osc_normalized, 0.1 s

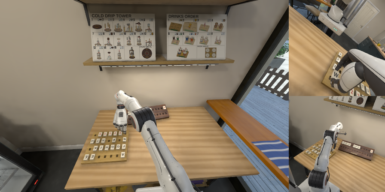R 587 279 79, -1 1 -100, -100 -1 1, 17, tips 21 39 176, 22 94 177, 9 62 93, -14 58 82, -30 58 75. Base. Camera 31 152 805, 82 -6 -57, -7 -100 0

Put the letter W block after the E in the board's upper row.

[0.019, -0.027, 0.112, 0.138, 0.001, 0.085, 0.97, 0.000, 0.000, 0.000, 0.000, 0.000, 0.000, 0.000, 0.000, 0.000, 0.000, 0.000, 0.000, 0.000, 0.000, 0.000, 0.000, 0.000, 0.000]
